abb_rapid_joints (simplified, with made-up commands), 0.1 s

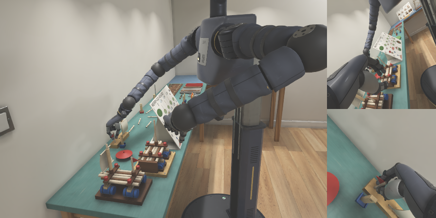R joints 50 37 -86 80 20 -50 77, 587 -209 63, 0 0 -100, 99 -12 0, 0, tips 15 40 124, 23 57 126, 6 53 125, -10 40 65, -21 40 58. L joints 74 94 -107 116 148 -55 -107, 297 283 267, 0 -39 -92, 1 92 -39, 20, tips 15 -29 125, 23 -64 125, 7 -65 125, -10 -40 66, -21 -39 60. Torso joints 828. Base. Camera 429 975 620, -11 -94 -33, -99 14 -7
T_ROB_R: MoveAbsJ [50.2,37.0,-85.6,80.2,20.3,-50.3,77.2], v10, fine, tool0;
T_ROB_R: g_MoveTo 0.1;
T_ROB_R: Set_thumb [14.7,39.6,124.2];
T_ROB_R: Set_index [23.5,56.7,125.8];
T_ROB_R: Set_middle [6.0,52.7,124.7];
T_ROB_R: Set_ring [-9.7,40.3,64.7];
T_ROB_R: Set_little [-21.5,39.5,58.4];
T_ROB_L: MoveAbsJ [73.9,93.9,-106.8,116.3,147.5,-55.0,-107.2], v10, fine, tool0;
T_ROB_L: g_MoveTo 20.4;
T_ROB_L: Set_thumb [15.0,-28.9,124.8];
T_ROB_L: Set_index [23.4,-63.8,125.0];
T_ROB_L: Set_middle [6.7,-64.8,125.4];
T_ROB_L: Set_ring [-9.7,-40.1,65.9];
T_ROB_L: Set_little [-21.3,-38.7,59.5];
Set_torso [828.3];
Set_base [0.0,0.0,0.0];

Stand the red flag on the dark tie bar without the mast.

T_ROB_R: MoveAbsJ [52.0,38.2,-86.6,82.6,21.5,-51.7,77.5], v100, fine, tool0;
T_ROB_R: g_MoveTo 0.0;
T_ROB_R: Set_thumb [14.8,40.8,123.6];
T_ROB_R: Set_index [23.1,55.4,125.3];
T_ROB_R: Set_middle [6.0,52.6,124.6];
T_ROB_R: Set_ring [-9.7,40.2,64.5];
T_ROB_R: Set_little [-21.4,39.5,57.6];
T_ROB_L: MoveAbsJ [73.8,93.8,-107.0,116.2,147.6,-54.9,-107.4], v10, fine, tool0;
T_ROB_L: g_MoveTo 20.3;
T_ROB_L: Set_thumb [15.2,-29.2,124.8];
T_ROB_L: Set_middle [6.7,-64.7,125.5];
T_ROB_L: Set_ring [-9.8,-40.4,66.1];
T_ROB_L: Set_little [-20.8,-38.8,58.8];
Set_torso [829.7];
